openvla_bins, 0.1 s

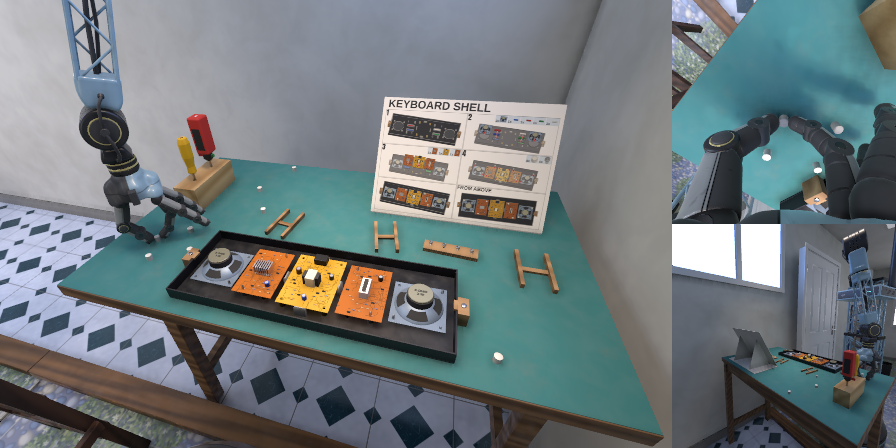R -454 22 835, 4 80 60, 88 -32 36, 11, tips 0 -18 176, 30 118 163, 0 16 178, -30 119 162. Base. Camera 523, -4 -80 -60

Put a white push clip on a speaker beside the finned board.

128 121 122 128 128 128 0 128 128 128 128 126 130 128 128 128 128 126 129 128 128 128
